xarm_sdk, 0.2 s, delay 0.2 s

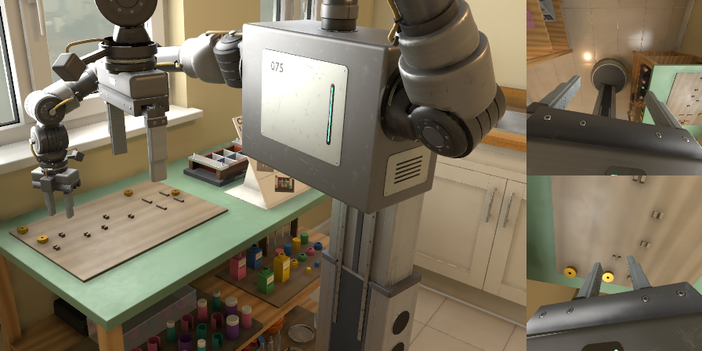R 393 -639 76, 0 0 -100, -65 76 0, 42. L 456 34 452, 0 0 -100, 0 -100 0, 110. Base. Camera 716 634 693, -58 -72 -38, -79 62 2
right.set_servo_cartesian([392.8, -639.0, 75.6, 179.9, -0.1, -139.7])
right.set_gripper_position(327)
left.set_servo_cartesian([456.5, 33.8, 452.1, -180.0, 0.0, 0.0])
left.set_gripper_position(850)
base.move(0.0, 0.0, 0.0)

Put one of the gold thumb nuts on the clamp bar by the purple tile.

right.set_servo_cartesian([449.9, -626.0, 60.2, 180.1, 0.0, -127.5])
left.set_servo_cartesian([456.1, 34.0, 452.2, -180.0, 0.0, 0.0])
